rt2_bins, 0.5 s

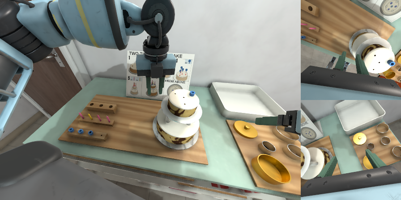R 477 -266 226, 60 0 -80, -1 -100 -1, 88. L 487 112 248, 1 -1 -100, 39 -92 1, 30. Base. Head 20 43. Camera 207 28 472, 69 25 -68, 34 -94 0

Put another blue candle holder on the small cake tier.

0 128 128 128 128 128 128 51 86 199 83 128 128 128 186 128 128 128 128 128
